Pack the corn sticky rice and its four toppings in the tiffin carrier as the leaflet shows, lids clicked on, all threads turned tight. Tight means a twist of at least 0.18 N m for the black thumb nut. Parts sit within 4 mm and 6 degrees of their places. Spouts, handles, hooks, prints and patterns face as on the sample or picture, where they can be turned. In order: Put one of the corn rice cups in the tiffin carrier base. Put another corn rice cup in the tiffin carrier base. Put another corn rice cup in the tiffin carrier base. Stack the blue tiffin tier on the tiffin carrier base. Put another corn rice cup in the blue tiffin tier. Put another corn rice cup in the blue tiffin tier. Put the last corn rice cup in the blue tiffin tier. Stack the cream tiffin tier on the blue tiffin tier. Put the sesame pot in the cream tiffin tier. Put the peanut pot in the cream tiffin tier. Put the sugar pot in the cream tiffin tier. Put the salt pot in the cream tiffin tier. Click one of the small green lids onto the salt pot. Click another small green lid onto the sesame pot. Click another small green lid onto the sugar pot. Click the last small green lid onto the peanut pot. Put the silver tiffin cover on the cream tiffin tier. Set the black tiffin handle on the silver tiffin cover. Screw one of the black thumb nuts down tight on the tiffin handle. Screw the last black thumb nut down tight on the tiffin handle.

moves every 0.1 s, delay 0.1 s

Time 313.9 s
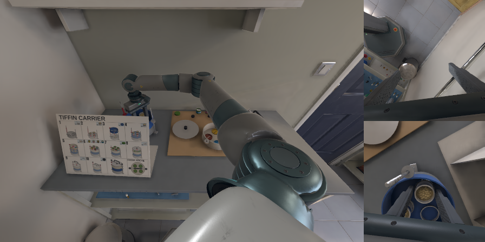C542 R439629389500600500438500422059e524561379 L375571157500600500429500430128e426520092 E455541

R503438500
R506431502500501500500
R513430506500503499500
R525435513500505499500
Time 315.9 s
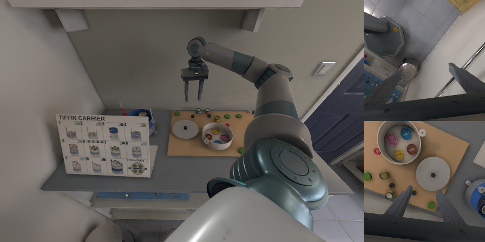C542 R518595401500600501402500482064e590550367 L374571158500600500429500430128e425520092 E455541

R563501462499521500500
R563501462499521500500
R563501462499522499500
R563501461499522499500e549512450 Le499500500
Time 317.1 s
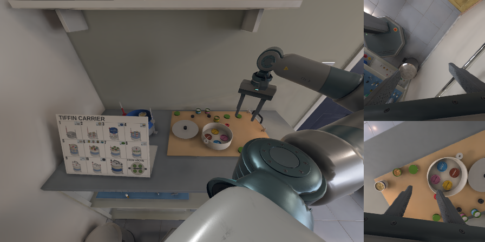C542 R580598366500600500418500557064e639549311 L374571158500600500429500430128e424521092 E455541

R555509480500525500500e513492441
R553511483500525500500
R551512486500525500500
R548513489500525499500
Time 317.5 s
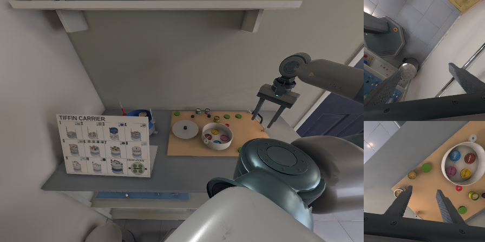C542 R598602359500600500437500578064e644544290 L374571158500600500429500430128e425521092 E455541

R546514491500525499500
R545514493500525499500e502504473
R545515494500525500500
R545518494500525500500
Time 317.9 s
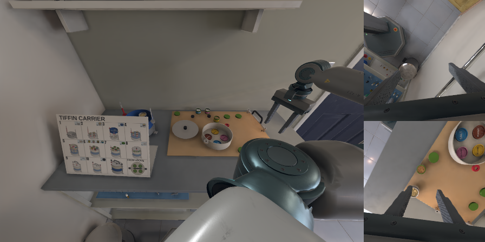C542 R614606356500600500462500593064e645544279 L374571158500600500429500430128e425521092 E455541

R543524494500525499500
R537538495500522499500e501515486
R530550496500517499500e501520491
R518554498500511500500e501523496
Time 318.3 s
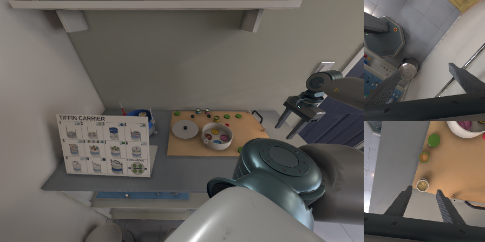C542 R628616354500600500489500599064e645547272 L374571158500600500429500430128e424521093 E455541

R509549499e501521498
R503532500
hold
hold
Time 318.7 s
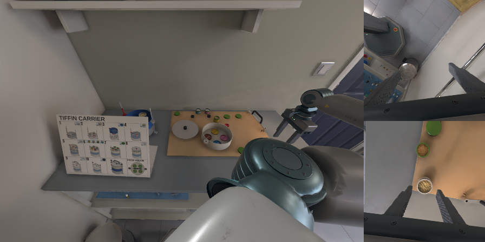C542 R631631354499600500496500600064e645554271 L374571158500600500429500430128e424521092 E455541

R499500500
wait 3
R499500501
R498500501
R497500501
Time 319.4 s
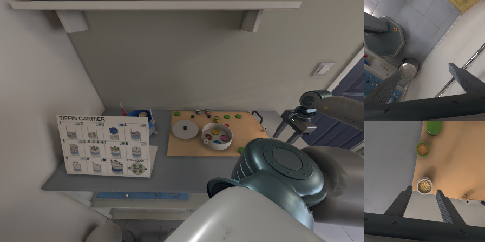C542 R631632354500600500496500600064e645555271 L374571158500600500429500430128e424521092 E455541

hold
hold
hold
R500503501
R500508501
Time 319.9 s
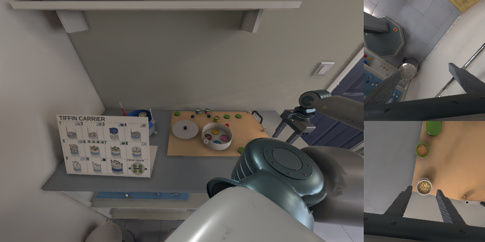C542 R631632354500600500496500600064e645555271 L374571158500600500429500430128e424521092 E455541

R500517500
R499525500
R500527500e500512501
R500525500e500512501
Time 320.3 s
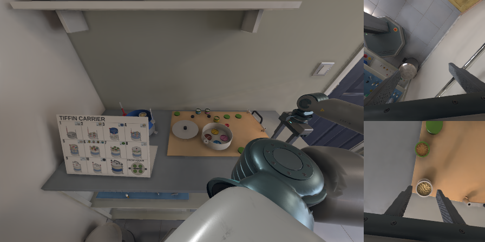C542 R631636354500600500496500600064e645556272 L374571158500600500429500430128e424521092 E455541

R500520500e500511501 Le501499500
R499514500
R499508501
R499504500
